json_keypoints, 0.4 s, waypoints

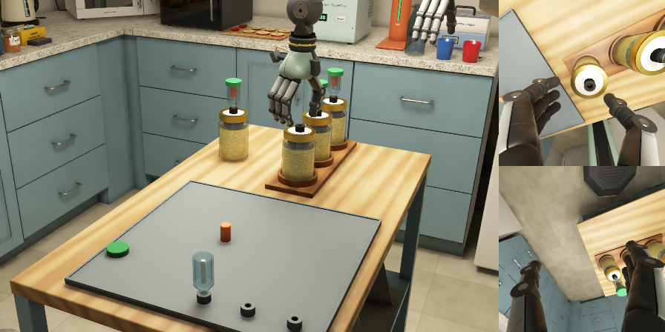R 491 -324 332, 0 0 -100, 0 100 0, 126, tips 0 -75 145, 23 74 147, 0 74 147, -23 74 147. L 621 64 184, 1 1 -100, -22 -98 -1, 68, tips 0 44 145, 23 -41 146, 0 -42 147, -23 -41 147. Base. Camera -146 1094 615, 61 -68 -40, -74 -67 1
{"right": {"points": [491.6, -323.8, 452.2, 491.4, -396.6, 332.1, 491.4, -250.5, 332.4], "thumb": [0.0, -75.3, 145.1], "index": [23.0, 73.6, 146.7], "middle": [0.0, 73.6, 146.7], "ring": [-23.0, 73.6, 146.7]}, "left": {"points": [620.4, 62.8, 303.7, 611.6, 21.3, 183.1, 630.7, 107.5, 184.4], "thumb": [0.0, 43.8, 144.9], "index": [23.0, -41.0, 146.2], "middle": [0.0, -42.3, 146.7], "ring": [-23.0, -41.4, 146.5]}, "base": [0.0, 0.0, 0.000]}

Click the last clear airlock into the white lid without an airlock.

{"right": {"points": [491.9, -322.5, 452.3, 491.7, -395.5, 332.3, 491.7, -249.4, 332.4]}, "left": {"points": [589.4, 172.0, 314.2, 584.6, 138.2, 193.9, 594.6, 207.8, 194.5], "thumb": [0.0, 34.5, 145.0], "index": [23.0, -31.4, 146.2], "middle": [0.0, -31.2, 146.7], "ring": [-23.0, -31.2, 146.6]}}
